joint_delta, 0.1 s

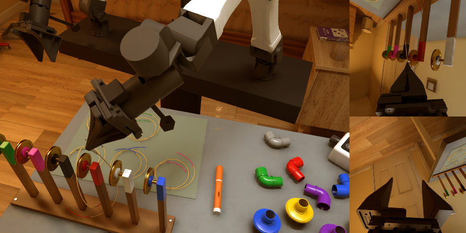R joints -22 -27 155 14 66 2, 307 -325 884, 68 16 -72, 14 93 34, 75. L joints 13 28 86 5 68 2, 605 103 1001, 70 -56 -44, 52 83 -21, 0. Camera 844 380 1399, -65 -31 -70, -44 90 0

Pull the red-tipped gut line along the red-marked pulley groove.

L500500500500500500501
